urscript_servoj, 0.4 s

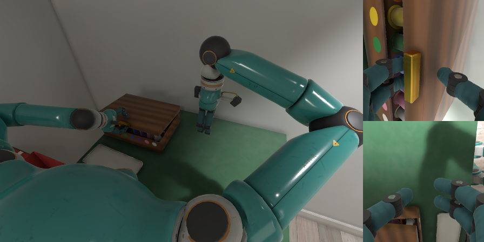R joints 102 69 -50 118 -70 107 84, 394 -180 1073, 0 0 -100, -99 14 0, 24, tips 0 -21 146, 12 20 146, -12 20 147. L joints 68 77 -58 141 -148 75 81, 485 201 925, 73 -9 -68, 67 -8 73, 32, tips 0 25 145, 12 -24 146, -12 -24 147. Torso joints 441. Base. Camera -30 -217 1479, 71 21 -68, 26 -97 -3
servoj([1.7792, 1.2117, -0.8742, 2.0589, -1.2252, 1.8646, 1.4725]) # right
rq_move(206) # right
set_thumb([0.000, -0.021, 0.146]) # right
set_index([0.012, 0.020, 0.146]) # right
set_middle([-0.012, 0.020, 0.147]) # right
servoj([1.1813, 1.3442, -1.0092, 2.4636, -2.5847, 1.3005, 1.4118]) # left
rq_move(191) # left
set_thumb([0.000, 0.025, 0.145]) # left
set_index([0.012, -0.024, 0.146]) # left
set_middle([-0.012, -0.024, 0.147]) # left
set_torso([0.441])
set_base([0.000, 0.000, 0.0000])

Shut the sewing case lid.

rq_move(207) # right
set_index([0.012, 0.020, 0.147]) # right
servoj([1.1649, 1.3391, -1.0151, 2.4645, -2.6162, 1.2973, 1.4192]) # left
set_thumb([0.000, 0.026, 0.145]) # left
set_middle([-0.012, -0.024, 0.146]) # left
